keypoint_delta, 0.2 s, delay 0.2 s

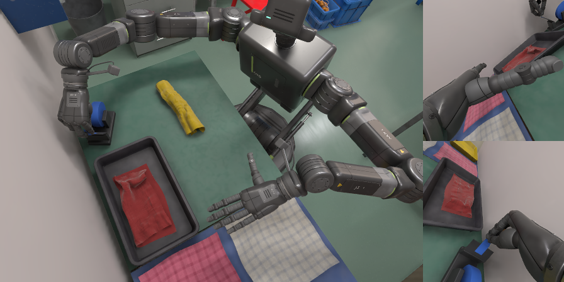R -323 716 386, -7 99 -15, 4 -14 -99, 0, tips 14 42 125, 24 45 124, 7 51 127, -10 41 57, -22 41 52. L 122 722 168, -32 94 -13, 87 35 35, 96, tips 122 -2 32, 27 -144 97, 5 -153 102, -18 -145 97, -40 -125 82. Base. Camera 1644, 6 89 45, 100 -7 0

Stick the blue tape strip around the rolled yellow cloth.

R500456521499501505500499496t502516494i498496498m499490495r500502499l500500500 L500500500t500502499i500500500m500500501r500500500l499500499 B500500500
